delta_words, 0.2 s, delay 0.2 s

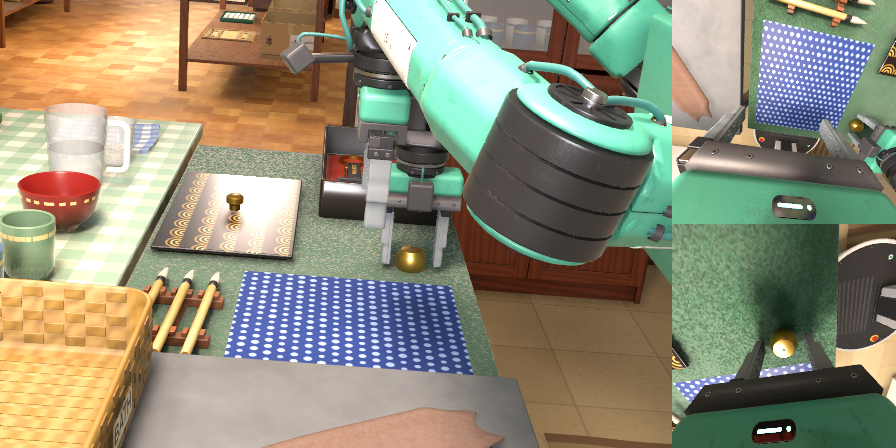R 141 489 1216, 1 100 -1, 100 -1 -1, 58. L 65 326 966, 0 100 1, 1 -1 100, 110. Base. Camera 1229, 3 35 94, 100 -8 0

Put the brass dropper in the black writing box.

R up 1 tipaway 0 close 40 L right 0 tipaway 0 B500500500
